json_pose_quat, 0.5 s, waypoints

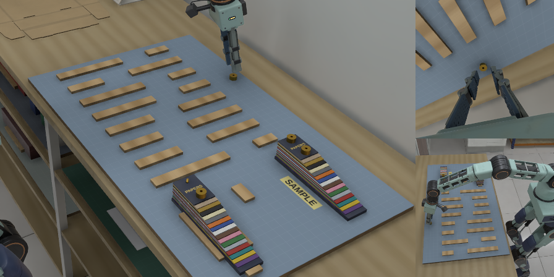R 751 35 66, 21 -5 -98, 24 97 0, 32. Base. Camera -142 -1113 894, 47 65 -60, 83 -55 5
{"arm": {"position": [0.751, 0.035, 0.066], "rotation": [0.110, 0.122, 0.986, -0.013], "gripper": 0.032}, "base": [0.000, 0.000, 0.000]}

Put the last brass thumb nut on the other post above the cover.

{"arm": {"position": [0.755, 0.032, 0.037], "rotation": [0.110, 0.126, 0.986, -0.013]}}
